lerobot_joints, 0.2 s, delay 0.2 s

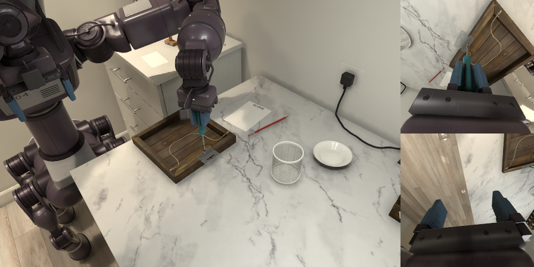R joints 130 43 -49 108 -73 115 -80, 582 13 360, 0 0 -100, 0 100 0, 94. L joints 100 97 -60 118 97 -86 165, 649 348 169, 1 0 -100, -88 -48 -1, 22. Torso joints 77. Camera 1215 4 694, -65 39 -66, 58 81 -10
{"right_j1.pos": 129.8, "right_j2.pos": 42.6, "right_j3.pos": -48.9, "right_j4.pos": 107.8, "right_j5.pos": -73.1, "right_j6.pos": 115.1, "right_j7.pos": -80.5, "right_grip.pos": 100, "left_j1.pos": 99.6, "left_j2.pos": 97.4, "left_j3.pos": -59.5, "left_j4.pos": 117.5, "left_j5.pos": 97.2, "left_j6.pos": -85.7, "left_j7.pos": 165.2, "left_grip.pos": 23, "t1.pos": 76.9}

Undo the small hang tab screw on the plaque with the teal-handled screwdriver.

{"right_j1.pos": 130.1, "right_j2.pos": 42.5, "right_j3.pos": -48.9, "right_j4.pos": 107.8, "right_j5.pos": -73.1, "right_j6.pos": 115.3, "right_j7.pos": -80.3, "right_grip.pos": 100, "left_j1.pos": 102.7, "left_j2.pos": 98.0, "left_j3.pos": -62.5, "left_j4.pos": 117.7, "left_j5.pos": 98.0, "left_j6.pos": -85.1, "left_j7.pos": 138.4, "left_grip.pos": 0, "t1.pos": 76.1}
